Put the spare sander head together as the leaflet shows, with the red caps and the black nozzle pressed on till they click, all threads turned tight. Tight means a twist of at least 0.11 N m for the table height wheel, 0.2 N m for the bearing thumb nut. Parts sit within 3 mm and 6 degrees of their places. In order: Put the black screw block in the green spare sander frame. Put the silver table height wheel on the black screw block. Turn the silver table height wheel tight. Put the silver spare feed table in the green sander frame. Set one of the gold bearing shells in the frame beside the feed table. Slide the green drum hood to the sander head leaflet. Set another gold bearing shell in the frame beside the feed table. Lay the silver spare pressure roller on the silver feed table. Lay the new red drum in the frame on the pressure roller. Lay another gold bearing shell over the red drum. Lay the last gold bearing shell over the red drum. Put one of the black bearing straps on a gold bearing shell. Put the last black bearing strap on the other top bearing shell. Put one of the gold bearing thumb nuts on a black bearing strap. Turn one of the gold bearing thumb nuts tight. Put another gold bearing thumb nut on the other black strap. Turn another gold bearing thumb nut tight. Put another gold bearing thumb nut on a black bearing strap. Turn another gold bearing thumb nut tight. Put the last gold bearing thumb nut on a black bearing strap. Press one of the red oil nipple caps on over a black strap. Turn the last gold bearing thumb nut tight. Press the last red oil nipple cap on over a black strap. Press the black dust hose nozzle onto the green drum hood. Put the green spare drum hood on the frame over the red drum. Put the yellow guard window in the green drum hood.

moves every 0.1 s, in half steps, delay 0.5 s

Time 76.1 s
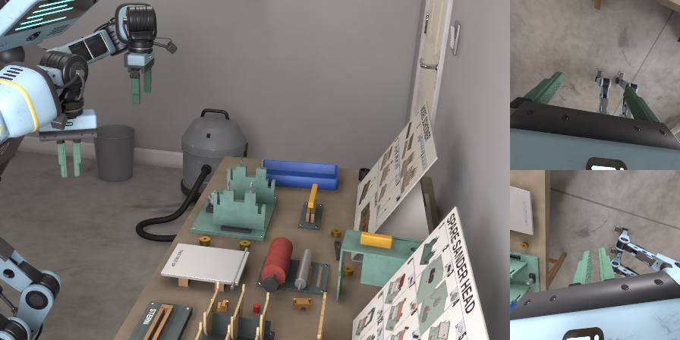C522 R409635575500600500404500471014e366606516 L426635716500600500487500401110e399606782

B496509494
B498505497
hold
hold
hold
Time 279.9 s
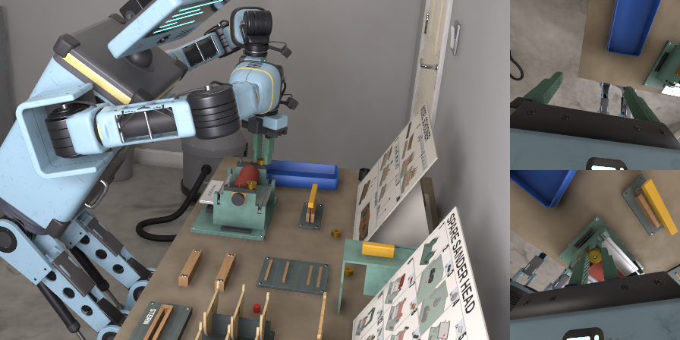C522 R512654651500600501564501423022e483600579 L505635719500600500481500402110e482606787

R496500500500574502500
R496500500500574504500
R496500500500574504500e494482504
R498500500500576502500
R498500500498576502500
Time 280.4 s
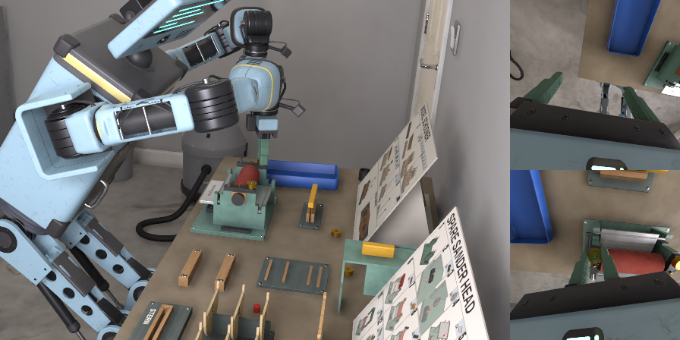C522 R512654651500600501500501400022e482596580 L505635719500600500481500402110e482606787

R498500500498576502500
R500500500500500500500
hold
hold
hold
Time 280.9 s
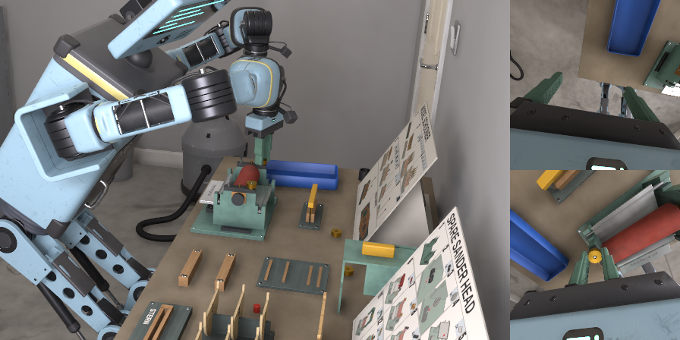C522 R511654651499600501435500424022e481591581 L505635719500600500481500402110e482606787

hold
R500500500500500500500
R500500500500510500500e498492504
R500500500500518500500e496490502
R500500500500516500500
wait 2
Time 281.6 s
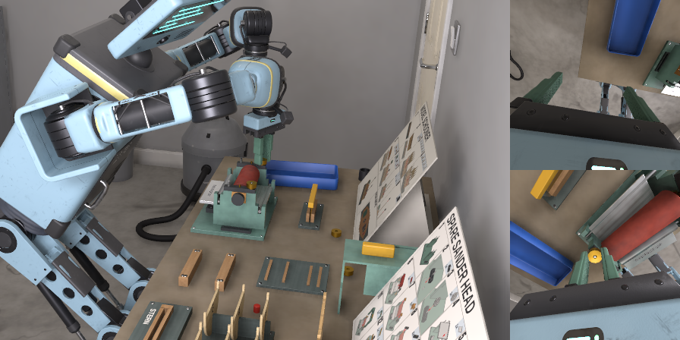C522 R511654651499600501435500424022e481592581 L505635719500600500481500402110e482606787

hold
R500500500500504500514
R500500500500504500510
hold
hold
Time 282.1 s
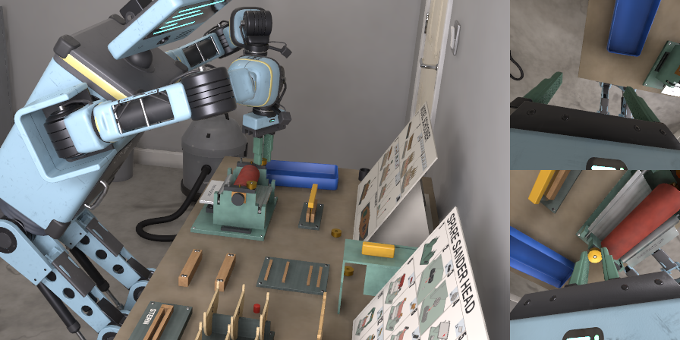C522 R511654651499600501429500430022e480591581 L505635719500600500481500402110e482606787

hold
hold
R504470498
R511446489500498500508
R539458463
R571490435498496500500e498512478
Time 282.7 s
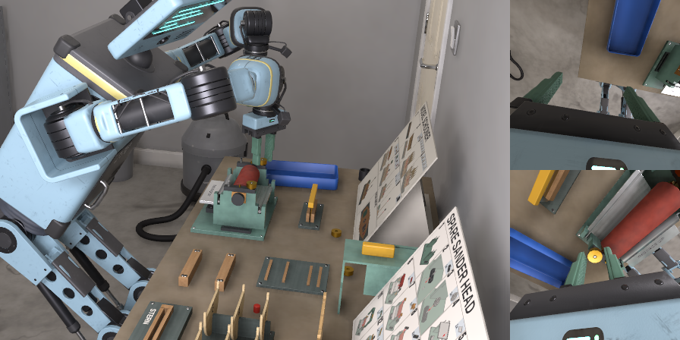C522 R511654651499600501428500431032e480591581 L505635719500600500481500402110e482606787

R586520421498496500500e502524478
R586538421500494500500e507532481
R585548424500494498500
R583552426498496498500
R581560426498496498500
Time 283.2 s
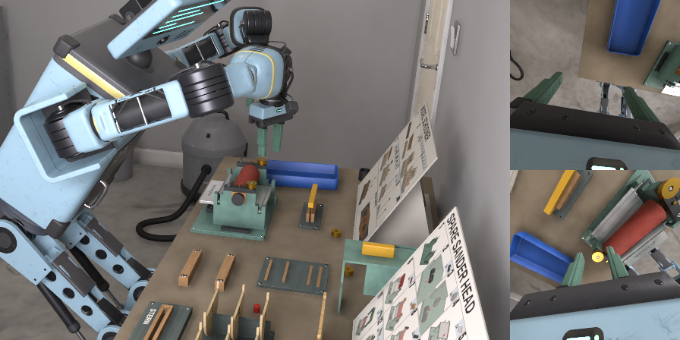C522 R522647641499600501429500429040e479590578 L505635719500600500481500402110e482606787

R577566430500494498500
R568568439500494498500
R556566450498496498500
R538556467
R523544482500498498500e507524514
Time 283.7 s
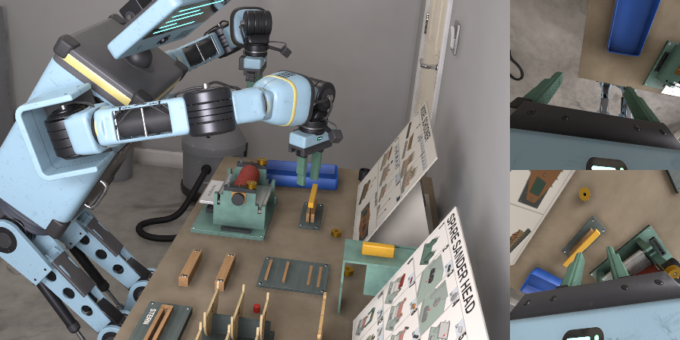C522 R543659623499600500432500427040e482602576 L505635719500600500481500402110e482606787

R510526493e505508508
hold
hold
hold
R502510500
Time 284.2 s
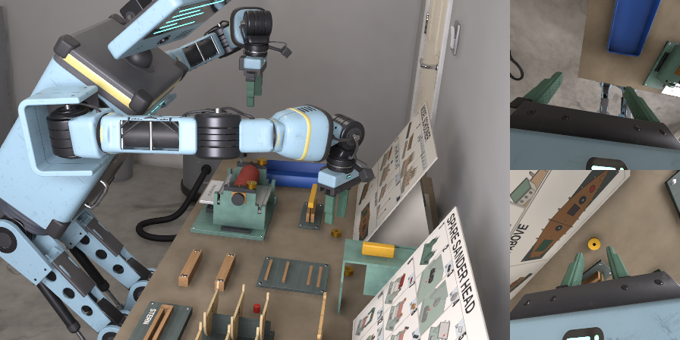C522 R556675611500600500435500424040e486613580 L505635719500600500481500402110e482606787

R502520498
R500524498
R500518500
R500510502
hold
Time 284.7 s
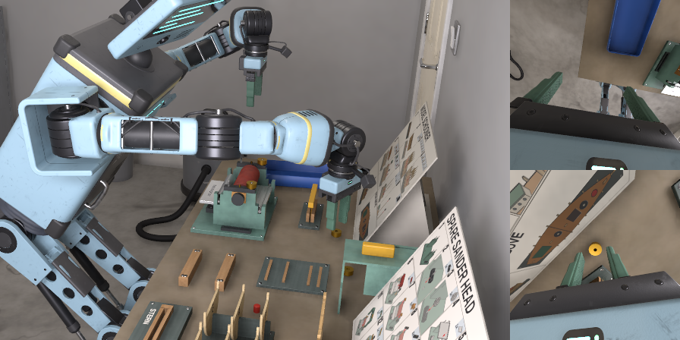C522 R556677610500600500435500424040e486614580 L505635719500600500481500402110e482606787

hold
R500500500500500500492
hold
hold
R500500500500500500492
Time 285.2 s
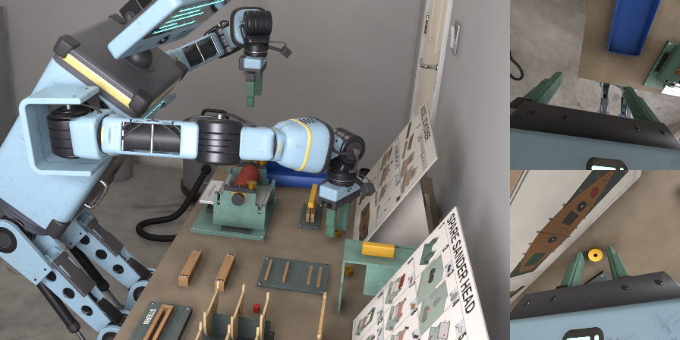C522 R556681610500600500435500424040e486616580 L505635719500600500481500402110e482606787

hold
R500500500500500500492
hold
hold
hold
R500500500500500500492
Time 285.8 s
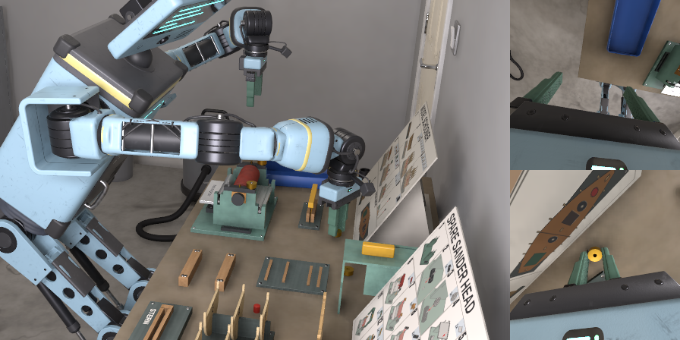C522 R556681610500600500435500424024e486616580 L505635719500600500481500402110e482606787

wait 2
R498474500500490500500
R494448500500476500500
R488436501500456500500
R480440499498440500500
R472444502498430500500e484464473
R464450503500430502500e482464469
R458452503500430502500e482468467
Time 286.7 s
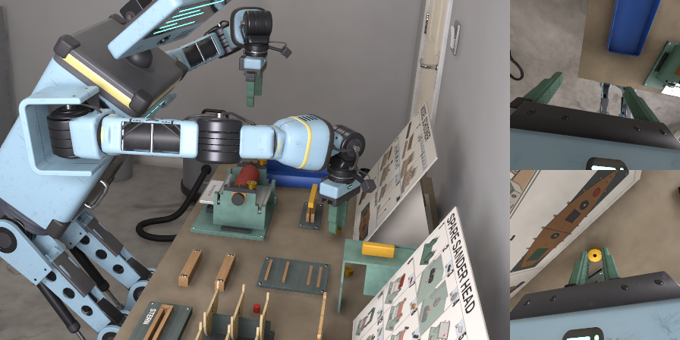C522 R556676611500600500442500419023e486613579 L505635719500600500481500402110e482606787

R452458504500430502500e479474463
R452458506500430500500
R448464504500430500500
R446466504500430500500
R444468504500428502500
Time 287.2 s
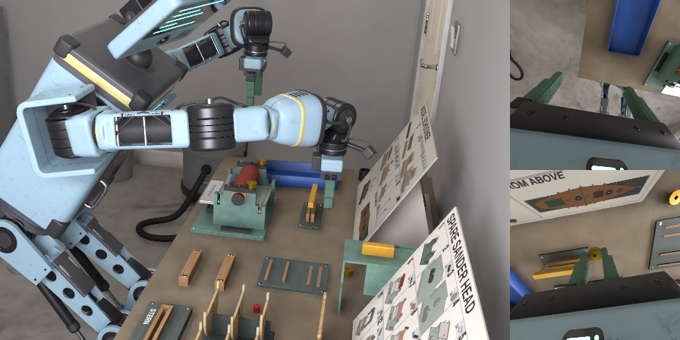C522 R547661611500600500501500400023e481605571 L505635719500600500481500402110e482606787

R442472506498428502500e478484472
R442474506500430500500e478482474
R442474506500430500500
R442476504500430502500
R440478504500430502500
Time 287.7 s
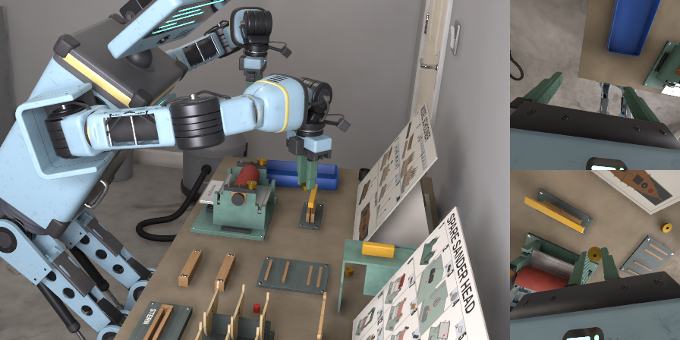C522 R533651612501600500563499422023e475600561 L505635719500600500481500402110e482606787

R438482507500430500500e480498475
R438484507500430500500e478492478
R438486507500430502500
R438490507500430502500
R438496505500430500500
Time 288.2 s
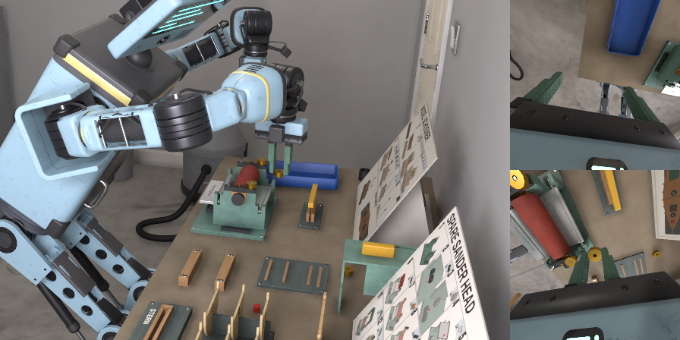C522 R517644614501600501598499479023e469598553 L505635719500600500481500402110e482606787

R440502504500434500500
R446508506500438502500e491510487
R464516505500450502500e493506490
R480522501500466500500e498512494
R490524501500482500500
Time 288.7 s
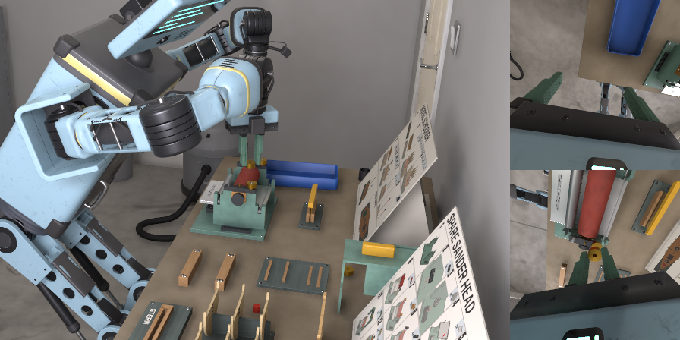C522 R498641615501600502587498550023e464598547 L505635719500600500481500402110e482606787

R496520500
R500512500
hold
R500500500500500500500
hold
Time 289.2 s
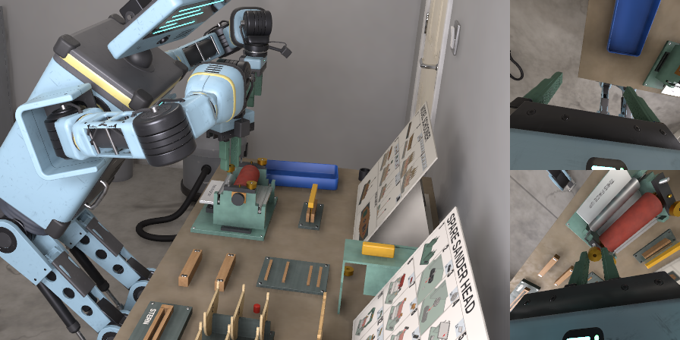C522 R491646616500600502565499576023e463602544 L505635719500600500481500402110e482606787

R500500500
R502504498
R502508498
R502512498
R502512498
R500510500
R500510500
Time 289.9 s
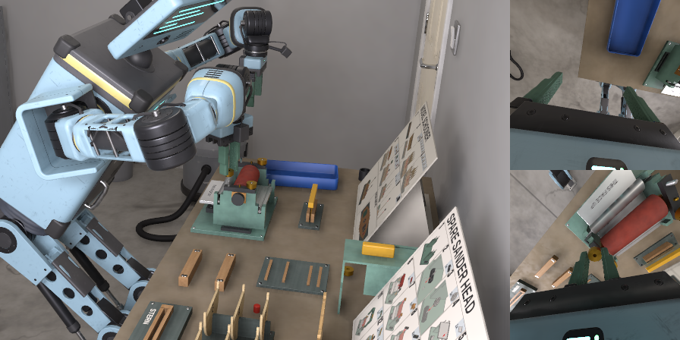C522 R491648616500600502565499576023e463603544 L505635719500600500481500402110e482606787

R500510500
R500510500
R500510500
R500506500
R500502500
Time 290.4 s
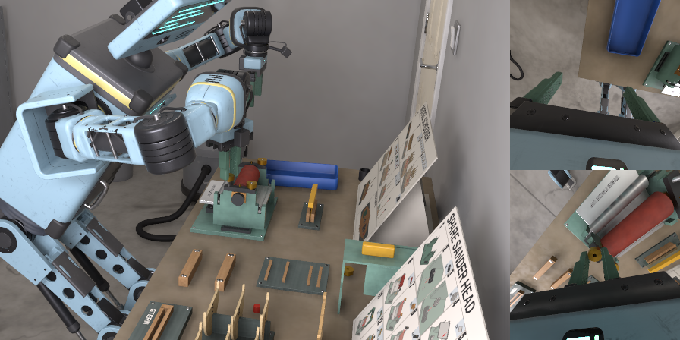C522 R492651615500600502565499576023e463604543 L505635719500600500481500402110e482606787

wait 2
R500502500500544502500e498488502
R500502500500590502500
R500502500500608502500
R500502500500608502500e496484502
R500502500500606502500
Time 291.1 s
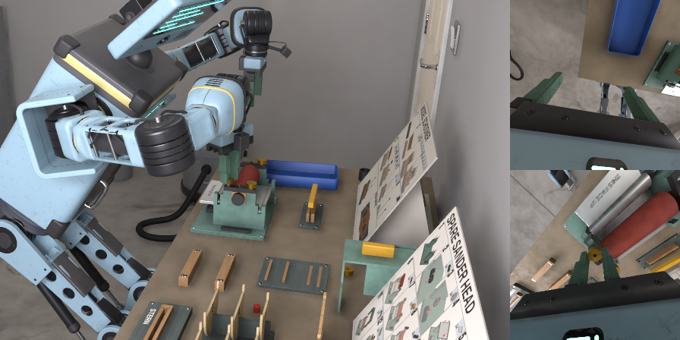C522 R491653616500600502565499576023e463605543 L505635719500600500481500402110e482606787

R500502500500608502500
R500502500500608502500e496484502
R500502500500608502500
R500502500500608502500e494480502
R500502500500608502500
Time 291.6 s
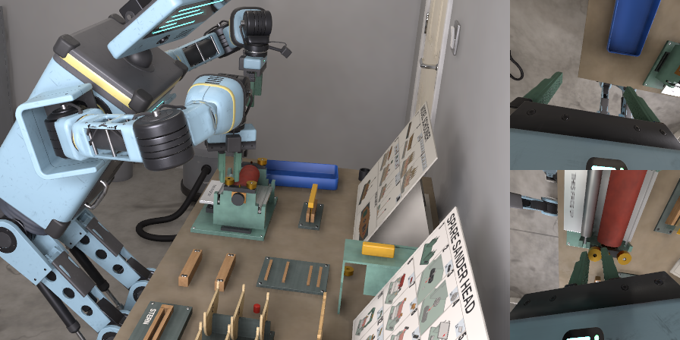C522 R491653616500600502600500503023e462601543 L505635719500600500481500402110e482606787

R500502500500608502500e494480502
R502502500502608502500
R502502500502608502500e492478503
R502502500500608502500
R502502500500608502500
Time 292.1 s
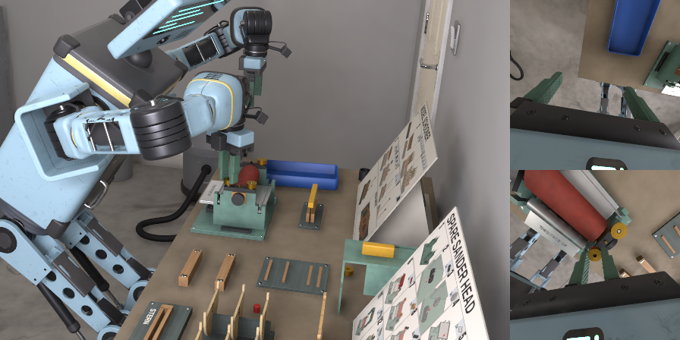C522 R491653616500600501555501417022e461596544 L505635719500600500481500402110e482606787

R502502498500608500500e492480505
R502502498500608500500
R502502498500608502500e492476507
R502502498500608502500
R500502498500600502500
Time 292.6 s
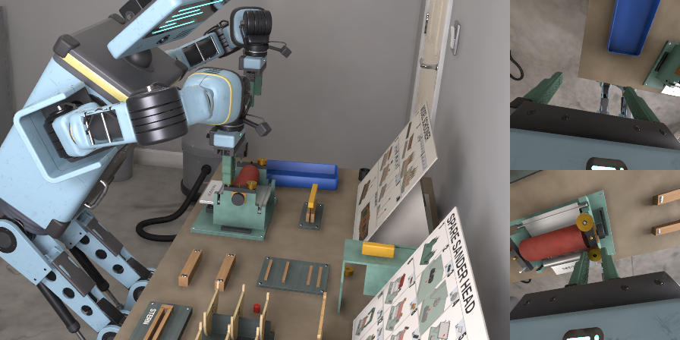C522 R491653616500600502449501414022e459591545 L505635719500600500481500402110e482606787

R500502498498562500500
R500502498498522500500
hold
hold
R500500500500500500500
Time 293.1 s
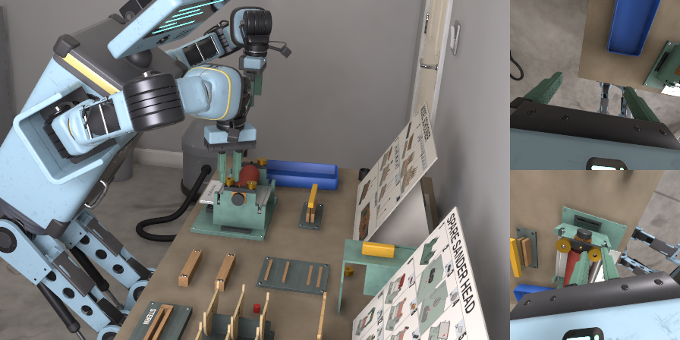C522 R491653616500600502400500496022e457585547 L505635719500600500481500402110e482606787

hold
hold
hold
R500500500500500500515
R500500500500500500510
hold
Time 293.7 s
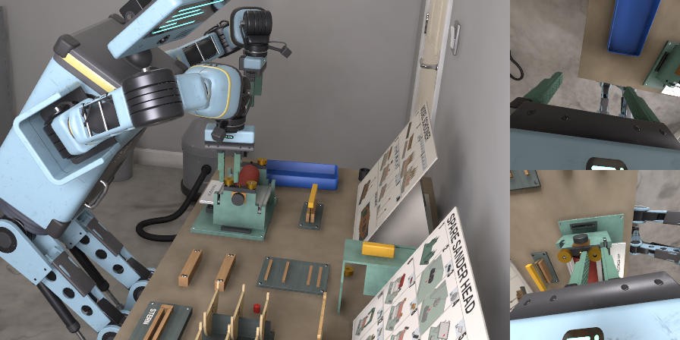C522 R491653616500600502400500506022e457585547 L505635719500600500481500402110e482606787

hold
R500500500500496500500
R500500498500460500500
R500502498500414500500
R500502498500388498500e505522492
R502502500500382498500
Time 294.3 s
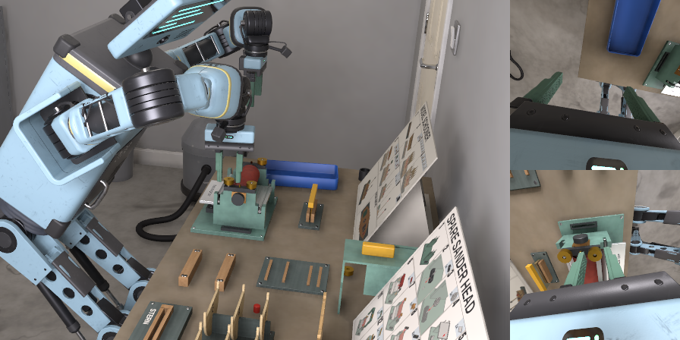C522 R491653616500600501400500506032e457585547 L505635719500600500481500402110e482606787

R500500502500382498500
R500500500498382498500e508522495
R500500500498382498500
R500500500500382500500e506520496
R500500500500382500500
